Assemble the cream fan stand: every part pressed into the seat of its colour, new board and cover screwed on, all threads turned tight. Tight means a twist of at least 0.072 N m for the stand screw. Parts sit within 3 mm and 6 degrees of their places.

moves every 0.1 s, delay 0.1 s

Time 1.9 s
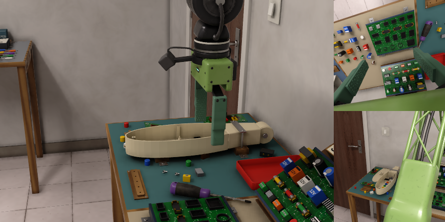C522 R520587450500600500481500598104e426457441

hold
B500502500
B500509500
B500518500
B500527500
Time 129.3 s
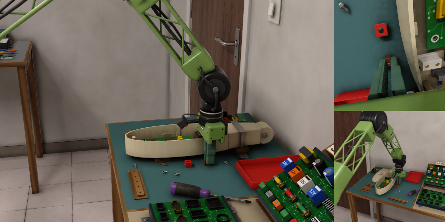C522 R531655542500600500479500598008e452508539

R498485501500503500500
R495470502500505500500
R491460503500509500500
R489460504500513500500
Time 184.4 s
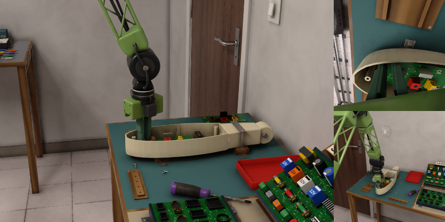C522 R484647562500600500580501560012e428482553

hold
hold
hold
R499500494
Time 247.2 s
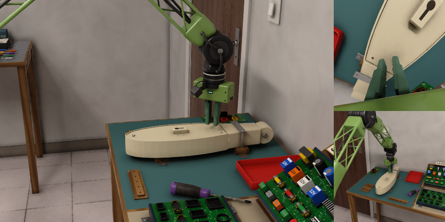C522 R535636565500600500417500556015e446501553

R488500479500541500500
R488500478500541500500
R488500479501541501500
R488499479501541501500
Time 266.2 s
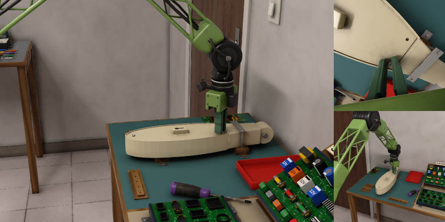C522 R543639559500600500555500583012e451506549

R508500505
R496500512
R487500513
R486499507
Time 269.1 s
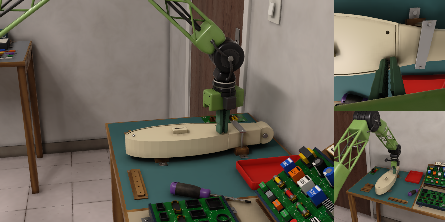C522 R542640560500600500594500533007e451507550

R501500500500542500500
R501500501500539500500
R500500501500524499500
R500500500500509499500
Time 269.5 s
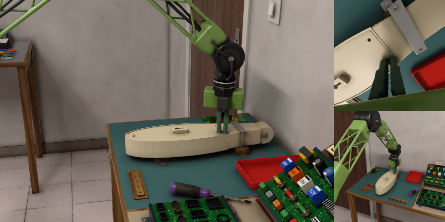C522 R542640560500600500597500476007e451507550

hold
hold
R500500500500500500510
R500500500500500500505
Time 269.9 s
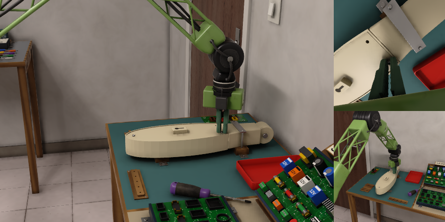C522 R542640560501600500596500473007e450506550

hold
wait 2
R500500500
R500498500
R500491500
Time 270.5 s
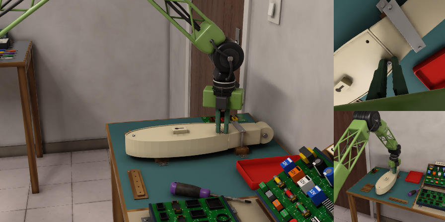C522 R542639560501600500596500472012e450506550

R499485502497499501508
R497489509489498502500
R496497516480496504500
R495500522472495505500
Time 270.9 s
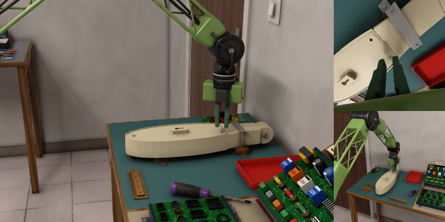C522 R541635562498599489597499475020e449506557

R495499524467494505500
R496499526466493505500
R496501526466494505500
R496509525468495505500
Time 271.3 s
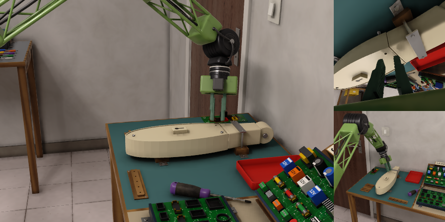C522 R539635573494583445599498485020e453520581

R496521524470495505500
R497526519476495504500
R498525514484497502500
R499516507491498501500
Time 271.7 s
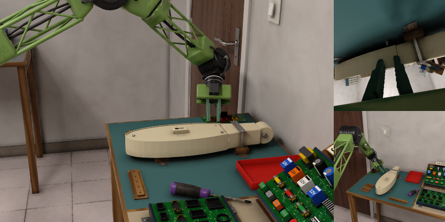C522 R538643583494556417600500492020e457540598

hold
hold
hold
hold
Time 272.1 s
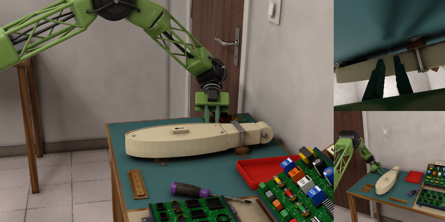C522 R538646584494552415600500493020e458543600

hold
R500503498508500500494
R501506497516499499500
R500506496524498499500
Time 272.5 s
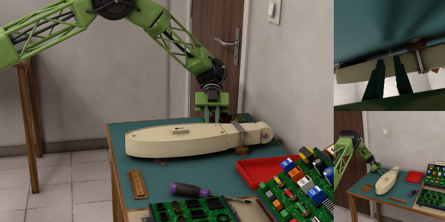C522 R538647584494555417600500493019e458541599

R500509498530498499500
R501508498532498499500
R501507498531498499500
R501505499526498499500
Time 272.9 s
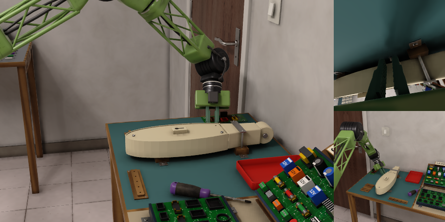C522 R538650582498584445600500497014e454525586

R501502500518499499500
R501501501509500500500
R500501500504500500500
hold
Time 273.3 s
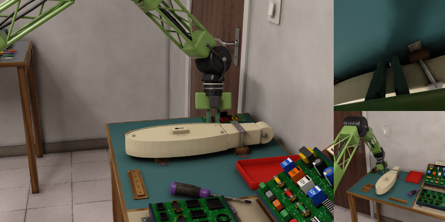C522 R538652582500595470600500498014e453518576

R500500499500500500500
R500501500498500500500
R499503496493500501500
R498506491487500501500
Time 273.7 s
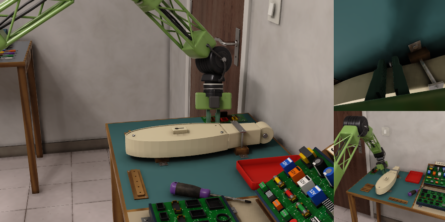C522 R538652582500595470600499498014e453517575

R499507491488500500500
R499504494492500499500
R500503495
R500504497
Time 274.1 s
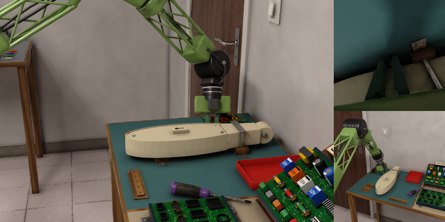C522 R538654578500590456600500498014e454522580

R500503497
R500502498
R500502498
hold
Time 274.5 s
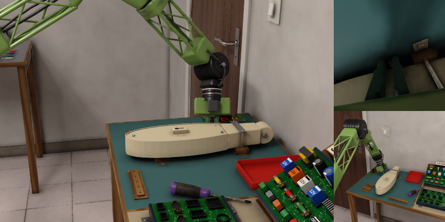C522 R538655578500589455600500498014e455522580

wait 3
R501502499
R501503498
R501503498500500500486
hold
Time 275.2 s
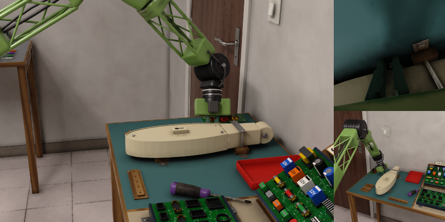C522 R538656577500589455600500498014e455523579

hold
R502502499500500500500
hold
hold
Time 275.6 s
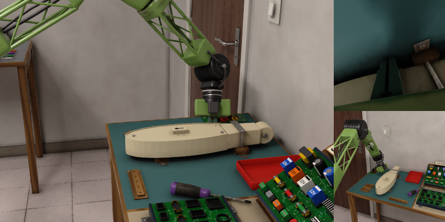C522 R538656577499589455600500498002e455523579

hold
hold
R501500504
R501499510
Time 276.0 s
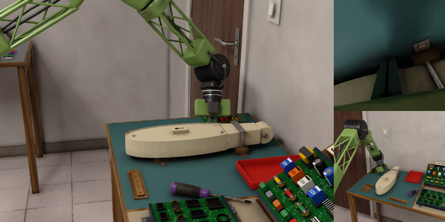C522 R538656577499589455600500498002e455523579

R500498515
R500497516
R500493510
R499489505502499501500
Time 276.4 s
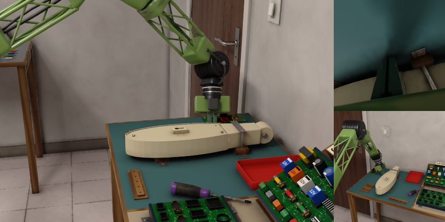C522 R538654584499589455600500498002e455524583

R497491509510495503500
R495496515517491506500
R493498519522489508500
R492499522525488509500
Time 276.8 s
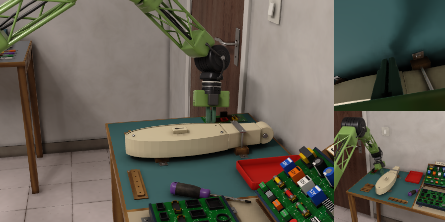C522 R536652588497596471600506508002e453519580

R491498523527487509500
R490498523527487510500
R490498523527487510500
R489498524529487510500
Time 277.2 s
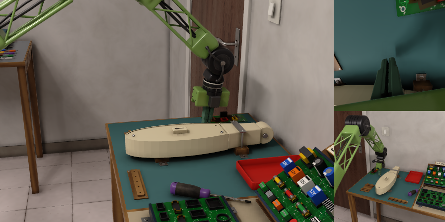C522 R532651598486599507595512530002e453516572

R488497524530486511500
R488497525531485511500
R488498524531485511500
R490498518524489509500
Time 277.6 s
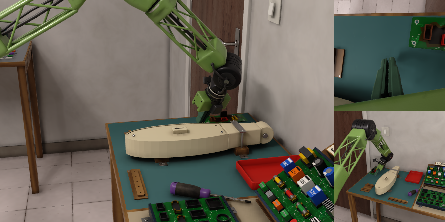C522 R526649610463581546582505557002e461526563

R493501511516493506500
R496505506509496503500
R499511502
R500509501
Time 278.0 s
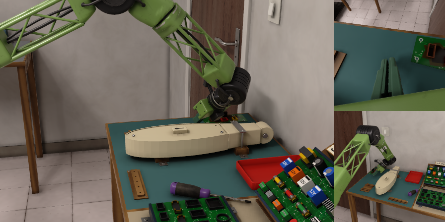C522 R525651613456571555578500563002e465532562

hold
hold
R500500500500500500510
R500500500500500500508
